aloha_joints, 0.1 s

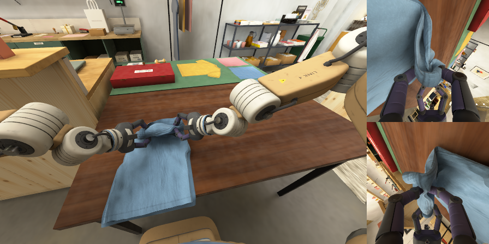R joints 115 27 -114 127 -36 -37 -14, 453 -48 893, 61 50 -62, -71 0 -71, 2, tips 0 -13 144, 0 6 142. L joints 94 33 -89 128 -56 -40 -21, 451 59 887, 61 -49 -62, 71 0 70, 0, tips 0 11 144, 0 -5 142. Torso joints 376. Base. Camera 118 -15 1248, 71 -13 -69, -18 -98 0
[1.634, 0.578, -1.549, 2.233, -0.970, -0.707, -0.364, 0.00, 0.000, 0.011, 0.144, 0.000, -0.005, 0.142, 2.000, 0.465, -1.997, 2.222, -0.633, -0.652, -0.248, 0.02, 0.000, -0.013, 0.144, 0.000, 0.006, 0.142, 0.376, 0.000, 0.000, 0.000]

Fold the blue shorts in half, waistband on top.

[1.632, 0.579, -1.549, 2.231, -0.967, -0.706, -0.368, 0.00, 0.000, -0.014, 0.129, 0.000, 0.028, 0.119, 1.998, 0.465, -1.997, 2.218, -0.632, -0.652, -0.250, 0.00, 0.000, 0.015, 0.128, 0.000, -0.027, 0.120, 0.376, -0.058, 0.000, 0.000]
